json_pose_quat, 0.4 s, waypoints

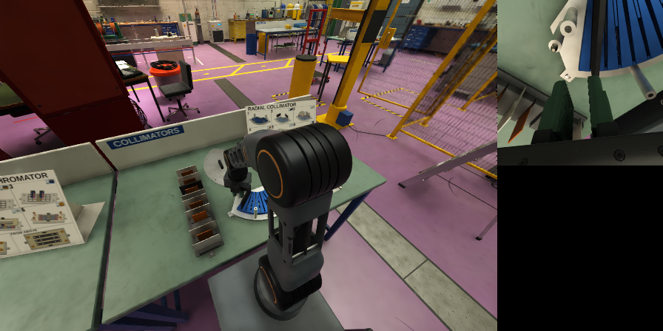R 392 -15 118, 0 0 -100, -64 -77 0, 19. Base. Camera 12 130 675, 63 -32 -71, -45 -89 0
{"arm": {"position": [0.392, -0.015, 0.118], "rotation": [0.001, -0.940, 0.340, 0.000], "gripper": 0.019}, "base": [0.000, 0.000, 0.000]}

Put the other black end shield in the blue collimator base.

{"arm": {"position": [0.439, 0.022, 0.118], "rotation": [-0.001, -0.999, 0.044, 0.001]}}
